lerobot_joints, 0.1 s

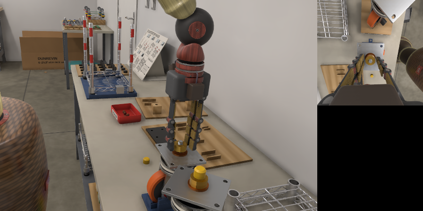R joints 9 11 33 99 0 38 69, 540 -74 192, 0 0 -100, -98 -21 0, 42. Torso joints 248. Base. Camera 337 -684 542, 20 90 -38, 98 -19 7
{"j1.pos": 8.6, "j2.pos": 10.5, "j3.pos": 32.9, "j4.pos": 98.7, "j5.pos": 0.5, "j6.pos": 37.9, "j7.pos": 68.9, "grip.pos": 32, "t1.pos": 247.6, "forward.pos": 0.0, "left.pos": 0.0, "turn_left.pos": 0.0}

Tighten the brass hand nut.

{"j1.pos": 8.5, "j2.pos": 10.5, "j3.pos": 32.9, "j4.pos": 98.6, "j5.pos": 0.2, "j6.pos": 38.0, "j7.pos": 37.1, "grip.pos": 32, "t1.pos": 247.6, "forward.pos": 0.1, "left.pos": 0.0, "turn_left.pos": 0.0}
